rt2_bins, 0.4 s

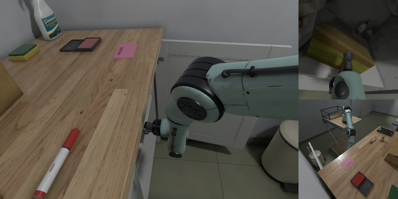R 802 -485 618, 97 -13 -19, 6 -65 75, 0. Camera 620 -4 1199, 15 -75 -65, -99 -14 -8

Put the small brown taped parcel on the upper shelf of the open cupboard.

0 132 129 110 127 128 130 255
